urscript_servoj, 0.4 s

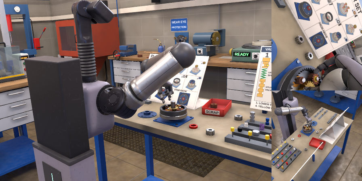R joints 147 46 52 134 -97 -73 79, 416 -110 896, 0 -19 -98, 100 -1 0, 21, tips 12 16 104, 13 63 105, 5 36 62, -8 34 55. Torso joints 607. Base. Camera -599 -863 1268, 71 66 -24, 67 -74 -6
servoj([2.5678, 0.8018, 0.9066, 2.3429, -1.7013, -1.2707, 1.3823])
rq_move(187)
set_thumb([0.012, 0.016, 0.104])
set_index([0.013, 0.063, 0.105])
set_middle([0.005, 0.036, 0.062])
set_ring([-0.008, 0.034, 0.055])
set_torso([0.607])
set_base([0.000, 0.000, 0.0000])

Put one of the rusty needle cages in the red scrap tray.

servoj([2.5507, 0.7971, 0.8915, 2.3530, -1.7299, -1.2572, 1.4060])
rq_move(205)
set_thumb([0.013, 0.020, 0.104])
set_index([0.013, 0.059, 0.105])
set_middle([0.005, 0.037, 0.062])
